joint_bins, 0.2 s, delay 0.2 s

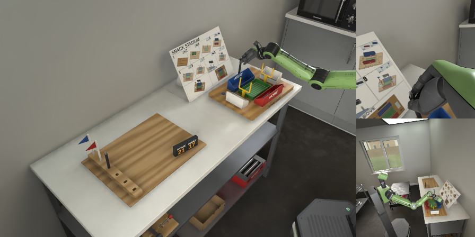R joints 42 43 70 -74 99, 635 -612 1006, 69 -11 -72, -19 -98 -3, 5, tips 16 35 125, 21 55 126, 4 54 126, -12 48 122. Torso joints 658. Base. Camera 851 987 1917, 7 -75 -65, -100 -9 0

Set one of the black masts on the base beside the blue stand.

126 127 126 131 127 0 128 128 128 128 128 128 128 128 128 128 128 128 128 128 128 128
